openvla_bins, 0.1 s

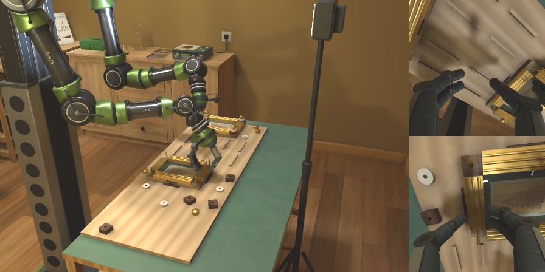R 1 110 1404, 1 90 43, -94 -14 32, 36, tips 0 -27 145, 12 26 146, -12 26 147. L -19 -32 1549, 1 91 42, 16 42 -89, 42, tips 0 30 145, 12 -29 147, -12 -29 147. Camera 1572, -1 -90 -43

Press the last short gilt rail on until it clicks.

128 128 127 128 128 128 56 128 128 128 128 128 128 128 128 128 128 128 128 128 128 128 84 128 128 128 128 128 128 128 128 128
